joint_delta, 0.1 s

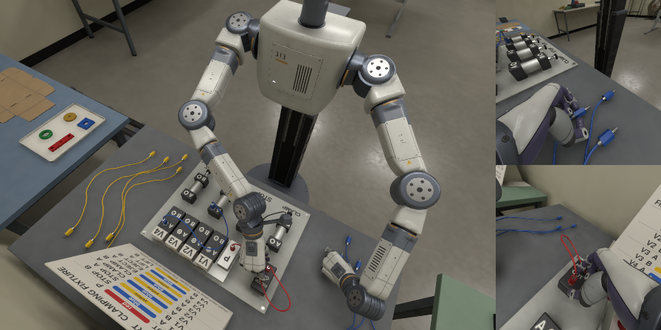R joints 68 -1 -91 62 48 -43 65, 607 189 66, -10 32 -94, 95 31 0, 22, tips 15 21 125, 15 72 126, 7 44 72, -10 40 66, -21 39 59. L joints 62 43 -94 45 120 -97 -102, 437 393 -12, -48 16 -86, 30 95 1, 8, tips 18 -28 106, 18 -60 107, 6 -43 74, -10 -40 66, -21 -39 59. Torso joints 764. Base. Camera 814 211 897, -51 -26 -82, -50 87 3

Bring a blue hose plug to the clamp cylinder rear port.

R512518508523512487493499t500501500i500499500m500500502r500500500l501500500 L498497499493499500496501t499502500i500504501m500499500r500500500l500500500 B500500500
